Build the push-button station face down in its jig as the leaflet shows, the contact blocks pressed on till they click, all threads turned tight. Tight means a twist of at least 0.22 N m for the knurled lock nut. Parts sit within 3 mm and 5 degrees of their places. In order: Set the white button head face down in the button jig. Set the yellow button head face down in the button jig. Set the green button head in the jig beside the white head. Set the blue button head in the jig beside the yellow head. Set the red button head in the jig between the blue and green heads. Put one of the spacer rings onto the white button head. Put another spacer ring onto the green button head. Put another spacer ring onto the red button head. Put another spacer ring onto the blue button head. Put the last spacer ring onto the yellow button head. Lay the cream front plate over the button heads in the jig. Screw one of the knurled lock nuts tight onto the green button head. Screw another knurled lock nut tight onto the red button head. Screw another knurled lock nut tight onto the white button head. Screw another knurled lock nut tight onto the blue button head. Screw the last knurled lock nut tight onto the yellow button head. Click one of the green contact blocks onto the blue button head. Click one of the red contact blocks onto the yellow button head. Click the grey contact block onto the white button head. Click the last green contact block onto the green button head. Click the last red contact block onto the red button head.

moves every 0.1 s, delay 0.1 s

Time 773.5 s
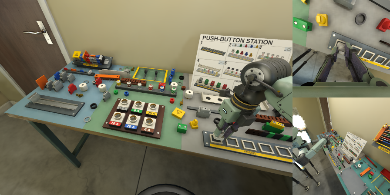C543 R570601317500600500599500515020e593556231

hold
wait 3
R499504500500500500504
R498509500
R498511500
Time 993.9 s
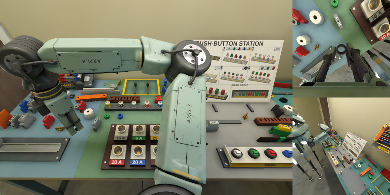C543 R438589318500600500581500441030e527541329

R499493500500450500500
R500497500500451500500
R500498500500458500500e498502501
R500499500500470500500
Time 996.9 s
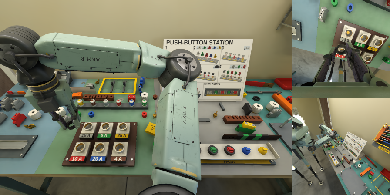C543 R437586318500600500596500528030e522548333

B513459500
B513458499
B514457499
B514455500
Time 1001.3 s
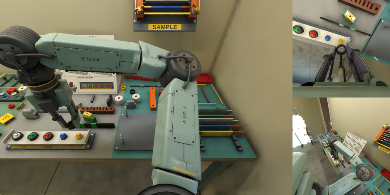C543 R438586318500600500596500528030e524548332

hold
R499500500500495500500
R497500500500489500500
R494500500500479500500e496494499
R491501500500468500500e493496500
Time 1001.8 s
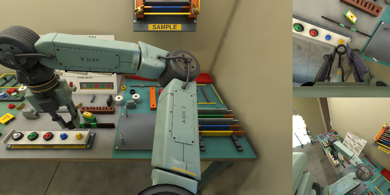C543 R437586318500600500594500535030e523548333

R489501500500458500500e489503503
R487501500500451501500e487502502
R487501500500448501500e486504503
R487501499500447501500e487499501
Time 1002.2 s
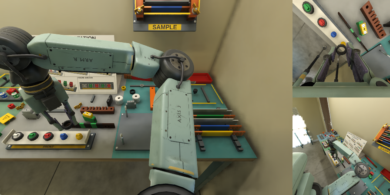C543 R433586318500600500561500579030e519548333

R486501500500447500500e486501502
R486502500500447500500e488495499
R487506500500449501500e488502501
R489511500500453501500e489508503
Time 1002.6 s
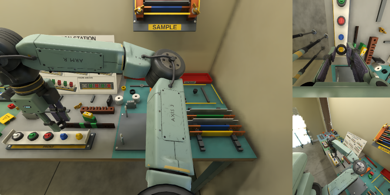C543 R427587318500600500491500600030e513548334

R491519500500463501500e493505502
R493524500500473500500e498505502
R496522500500485500500e500506502
R499517500
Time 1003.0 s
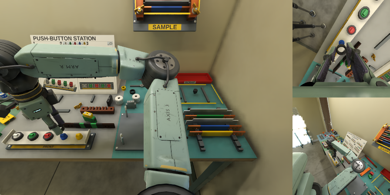C543 R423592318500600500443500582030e510550335

R500511500
R500505500
hold
hold
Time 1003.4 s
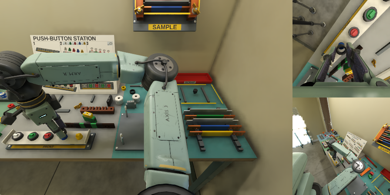C543 R423599318500600500437500577030e510552336

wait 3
R500503499
R499506499
R499509499
R499509499
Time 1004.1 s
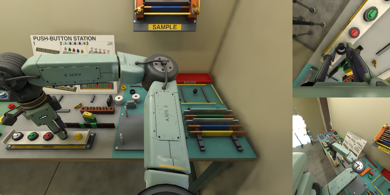C543 R423599318500600500437500577030e510552336

R500509500
R500507500
R500504500
hold
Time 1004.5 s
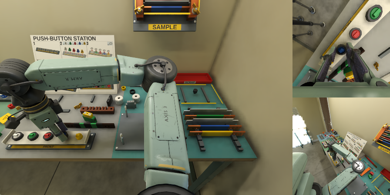C543 R422603318500600500437500577030e510554336

hold
R500501501500522500500
R500501501500544500500
R500501501500555500500
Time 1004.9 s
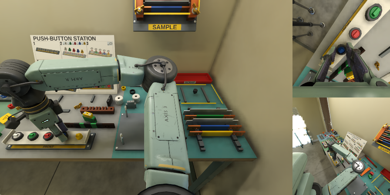C543 R422603318500600500438500579030e510553336

R500501501500557499500
R500501501500558499500
R500501501500558500500e500497499
R500501501500557500500e501502501
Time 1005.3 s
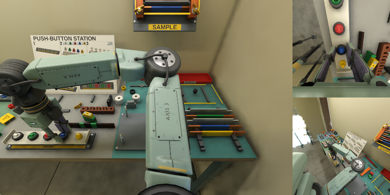C543 R422603318500600500520500598030e511545333

R500501501500557500500e500498499
R500501501500558499500e500500500
R501501501500557499500
R501501501500557500500e501503501
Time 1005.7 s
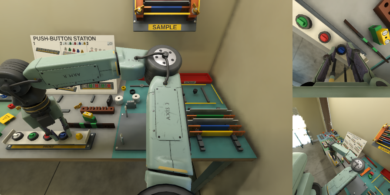C543 R422603318500600500579500562030e512546333

R501501501501557500500e501501500
R501501501501557499500e500503501
R501501501500557499500e500500500
R501501501500558500500
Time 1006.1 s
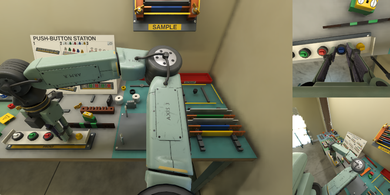C543 R423603318500600500597500477030e512546333

R501501500500554500500e502487495
R501501500500535499500
R501501500500514499500
hold
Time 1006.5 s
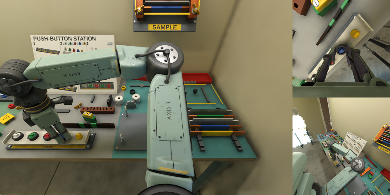C543 R423604318500600500563500422030e512542332

hold
R500501500500476500510
R500501500500452500505
R500501500500440500500
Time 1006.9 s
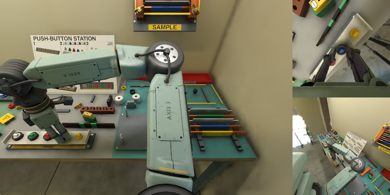C543 R423604318500600500566500425030e512543332

R500501500500438500500e496523508
R500501500500437500500
R500501499500437500500
R500500499500440501500
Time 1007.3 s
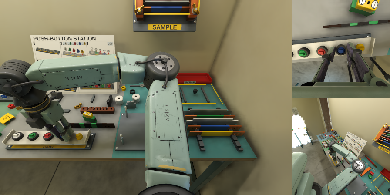C543 R423604318500600500600500501035e511552335

R500500499500439500500
R500500500500439500500e498505501
R500500500500439500500e499501500
R500499500500440501500
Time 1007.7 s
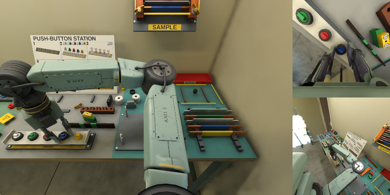C543 R423604318500600500572500569035e510557337

R500500500500439501500e500500500
R500500500500440500500e501499500
R500500500500440500500
R500500500500440500500e499497499
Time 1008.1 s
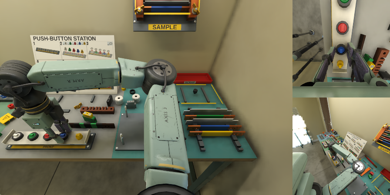C543 R423604318500600500485500599035e510557337

R500501501500438500500
R500500501500439500500e499501500
R500500500499439500500e501499500
R500500500500439500500
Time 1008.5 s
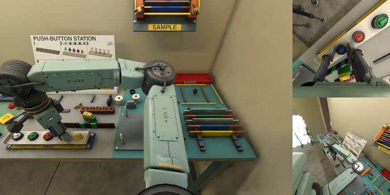C543 R423604318500600500422500563035e510558337

R500500500500442500500
R500500500500460500500e499505501
R500500501500480500488e503495499
R500500500500497500500
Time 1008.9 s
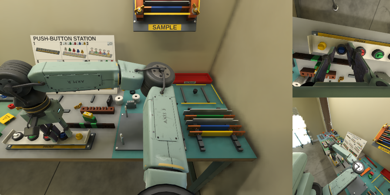C543 R423604318500600500401500485035e510559337

R500500500500508500500
R500500500500528500500
R500500500500547500500
R500500500500559500500
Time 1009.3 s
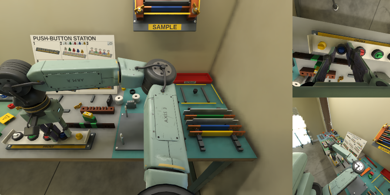C543 R423604318500600500400500492030e510556337

R500500500500561500490
R500500500500562500500
R500500500500560499500
R500500500500560499500e500491497
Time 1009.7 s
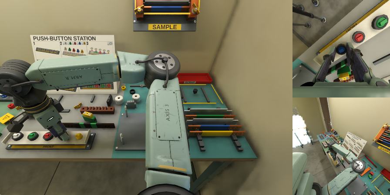C543 R423604318500600500428500569030e512549334

R500500500501561499500e500496499
R500500500501561500500e500503501
R500500500501562500500e500500500
R500500501500561500500e500500500
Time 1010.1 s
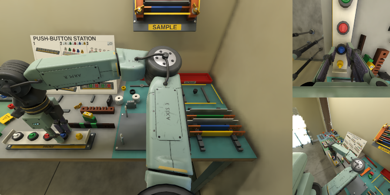C543 R423604318500600500504500600030e512546334

R500500501500561499500e499500500
R500500501500561499500e500497499
R500500501500560499500e499501500
R500500501501562499500e500496499
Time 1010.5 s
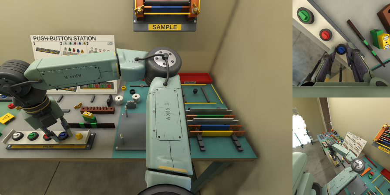C543 R423604318500600500578500563030e512546334

R500501501501561499500e500502501
R501500501501562499500e499497499
R501500501500561500500e500502500
R501500501500561500500e500498499
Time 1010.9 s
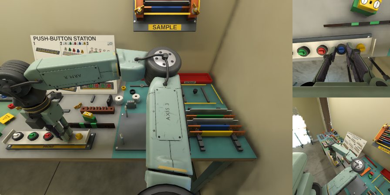C543 R423604318500600500598500482030e512546334

R501500500500557499500e500494498
R501500500500538499500
hold
R501500500500503500500
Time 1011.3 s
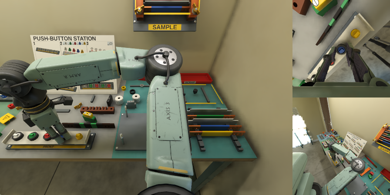C543 R423604318500600500560500420030e512544333

hold
hold
R501500500500476499510
R500500500500452499505
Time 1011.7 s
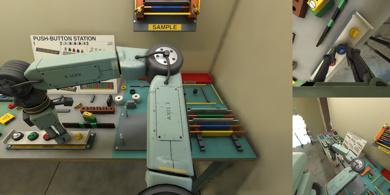C543 R423604318499600500558500418030e512544333

R500500500500438500500
R500501500500439500500e497522507
R500501499500440500500
R500501499500439500500
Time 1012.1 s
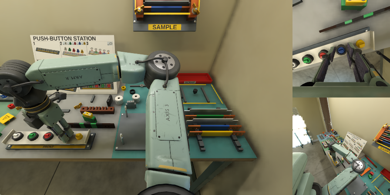C543 R423604318500600500598500479035e511551335

R500499500500440500500
R500500500500441500500
R500500500500440500500e500503501
R500500500500440501500
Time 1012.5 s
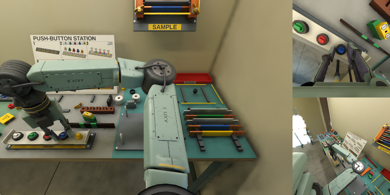C543 R423604318500600500586500551035e510557337

R500500500500439500500e501499500
R500501500499440500500e501496499
R500500500500439500500
R500499500500439501500e502500500
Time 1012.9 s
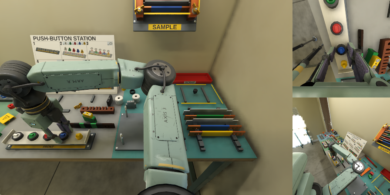C543 R423604318500600500519500598035e510557337

R500500500500440500500e501498500
R500500500500440500500
R500500500500440500500e500500500
R500500500500439500500e500497499
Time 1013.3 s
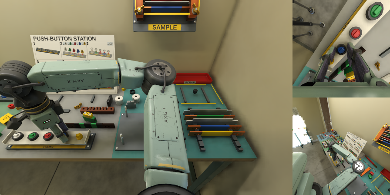C543 R423604318500600500430500572035e510558337

R501500500500440500500
R500500500499443500500e501499500
R500500500500461500500e502491498
R500500500500479500488
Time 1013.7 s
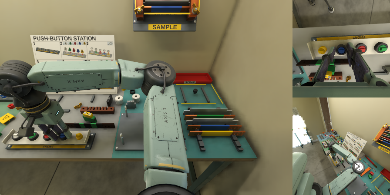C543 R423604318500600500400500497035e510558337

R500500500500496500500
R500500501500508500500
R500500500500528500500
R500500500500548500500
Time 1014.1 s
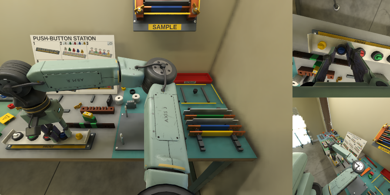C543 R423604318500600500402500480031e510555336

R500500500500558500500
R500500500500561500490
R500500500500560499500
R500500501500559499500e501490497
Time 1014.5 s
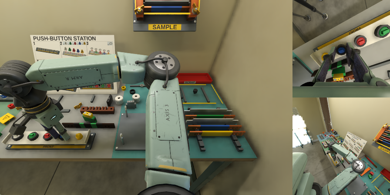C543 R423604318500600500416500554030e512549335

R500500501501560499500e500497499
R501500500501560500500e500498499
R501500500501561499500e500500500
R501500501500560499500
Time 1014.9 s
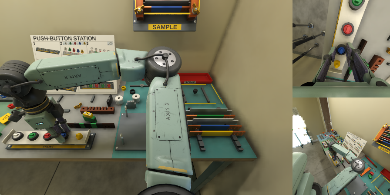C543 R423604318500600500485500599030e512546333

R501500501500560499500e499502501
R501500500500560499500
R500500500500561499500e499503501
R501500500500560499500e499501500
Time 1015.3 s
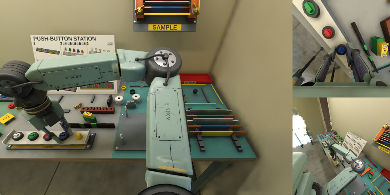C543 R423604318500600500565500576030e512546333

R501500500500561499500e499506502
R501500500500561499500e500500500
R501500500500560499500e499500500
R500500500500560499500e499502501
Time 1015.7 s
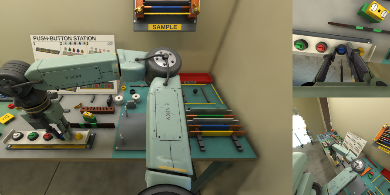C543 R423604318500600500600500501030e512546334

R500500500500560499500
R500500500500557500500
R501500500500537500500
R501500500500516500500
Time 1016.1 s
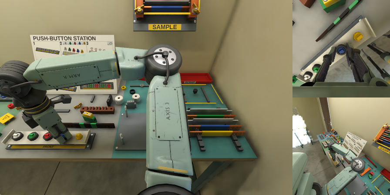C543 R423604318500600500569500428030e512544333

hold
hold
R500500500500476500510
R500500500500453500505e497520508
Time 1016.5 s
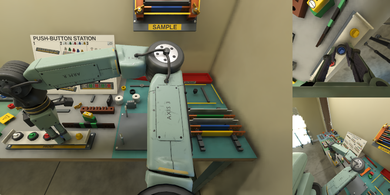C543 R423604318500600500558501418030e512542332

R500500500500441500500
R500500500500440500500
R500500499500439500500
R499500499500441500500
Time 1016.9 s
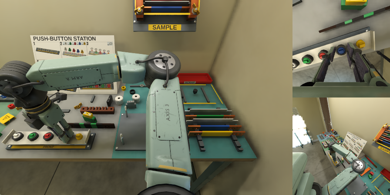C543 R423605318500600500598500479035e512550335

R500500500500441500500e495520505
R500500500500440500500
R500500500500441500500e498509502
R500500500500439500500e501499500
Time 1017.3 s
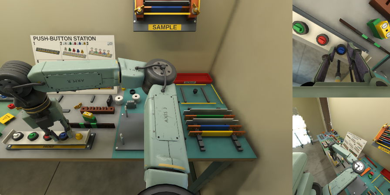C543 R423604318500600500581500558035e510557337

R500500500500440500500
R500500500500441500500e500499500
R500500500500440500500e500496499
R500500500500441500500
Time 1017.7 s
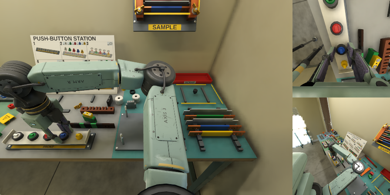C543 R423604318500600500509500600035e510558337

R500500500499440501500e501498499
R500500500499440501500
R501500500500439500500e500504501
R500500500500439500500e500498500
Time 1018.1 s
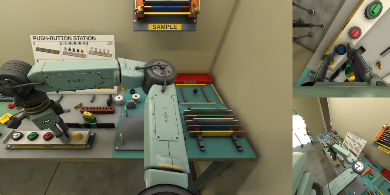C543 R423604318500600500433500574035e510557337

R500500500500439500500e500495499
R500500500500444500500
R500500500500460500500
R500500501500480500488
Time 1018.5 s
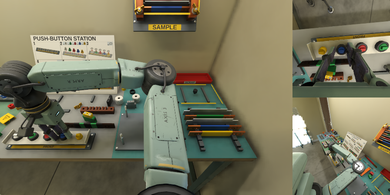C543 R423604318500600500400500500035e510558337

R500500500500496500500
R500500500500507500500
R500500500500528500500
R500500500500547500500
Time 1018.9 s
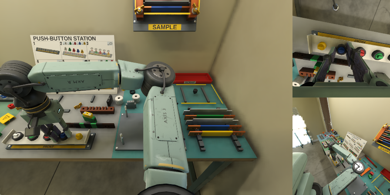C543 R423604318500600500401500484031e510559337

R500500500500558500500
R500500500500561500490
R500500500500561500500
R500500500500560499500
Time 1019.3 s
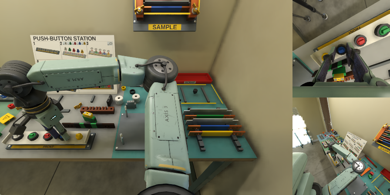C543 R423604318500600500417500556030e511553336

R500500500500560499500
R500500500501560499500e500491497
R500500500501560499500e500499500
R500500500500559499500e500500500
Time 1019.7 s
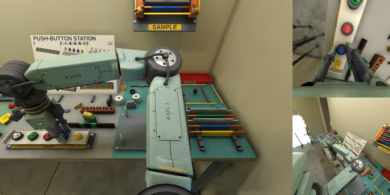C543 R423604318500600500487500599030e512546334

R500500501500561500500e500501500
R500500500500560500500e500497499
R500500500500560499500e499502501
R500500500500560499500e499497499
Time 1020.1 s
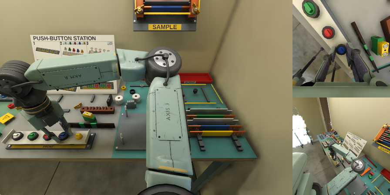C543 R422604318499600500565501576030e512546334

R501500500500560499500e499503501
R501500500500560499500e500500500
R501500500500560499500e499500500
R501500500500561499500e500500500
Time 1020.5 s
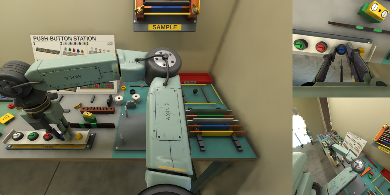C543 R423604318500600500600500502030e512547334

R501500500500561499500
R501500500500556499500e501487495
R501500500500536500500
R500500500500514500500
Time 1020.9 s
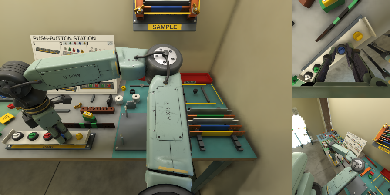C543 R423604318500600500568500427030e512544333

hold
hold
R501500500500475500510
R501500500500451500505
